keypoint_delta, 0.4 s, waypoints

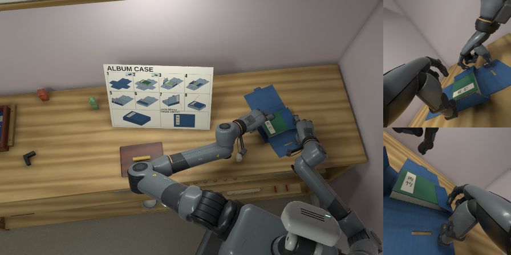R 450 1410 564, 2 95 30, 3 -30 95, 29, tips 17 15 108, 27 77 109, 6 44 75, -13 40 67. L 296 1352 575, 44 85 30, -70 53 -47, 37, tips 17 -9 115, 27 -83 116, 6 -44 75, -13 -40 66. Base. Camera 2209, 0 93 38, 100 0 0

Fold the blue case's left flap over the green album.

R500510503501501493502504494t500500500i500498502m500500499r500500500 L510495507513493509505493503t500499499i500500501m500500501r500500501 B500500500
